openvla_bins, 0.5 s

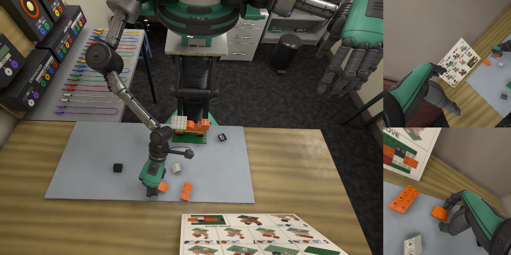R -126 215 688, -5 53 85, -34 79 -51, 43, tips 15 17 124, 23 76 125, 7 75 125, -10 40 66, -22 39 59. L 280 -124 384, -3 52 85, 28 -81 51, 96, tips 15 12 123, 21 -106 124, 4 -106 125, -13 -107 122, -28 -104 102. Base. Camera 739, 3 -53 -85

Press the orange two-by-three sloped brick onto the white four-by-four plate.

128 131 133 128 128 128 100 128 131 128 128 125 128 128 126 129 128 128 128 128 128 128 128 128 128 128 128 128 255 128 128 128 128 128 128 128 128 128 128 128 128 128 128 128 128 128 128
